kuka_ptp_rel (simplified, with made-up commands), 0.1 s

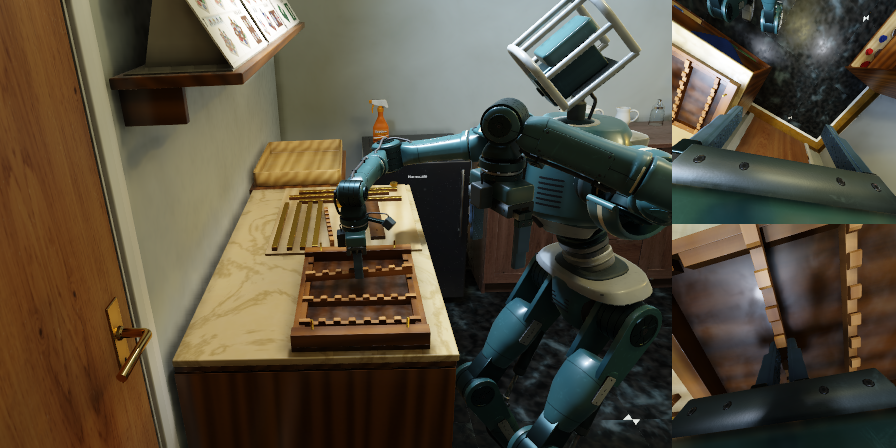R joints 79 36 -84 91 84 -90 74, 490 -162 51, -5 2 -100, 35 94 0, 11. L joints 122 57 -94 102 -68 109 -132, 411 281 300, -1 0 -100, 0 100 0, 110. Torso joints 375. Base. Camera 916 992 708, -28 -88 -39, -94 32 -4

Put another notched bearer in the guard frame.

R: PTP_REL {A1 -0.14, A2 -0.11, A3 -0.06, A4 -0.38, A5 -0.13, A6 0.18, A7 -0.26}
R: GRIP(0.2)
